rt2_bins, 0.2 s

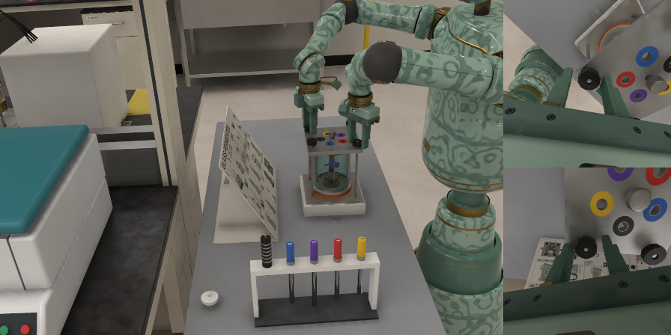R 480 -117 245, 0 0 -100, -32 95 0, 42. L 348 -1 245, 0 -1 -100, 58 -81 0, 42. Base. Camera 616 1402 982, 3 -87 -50, -100 0 -6

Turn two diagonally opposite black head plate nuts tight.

0 128 128 128 128 128 128 158 128 128 129 128 128 129 159 128 128 128
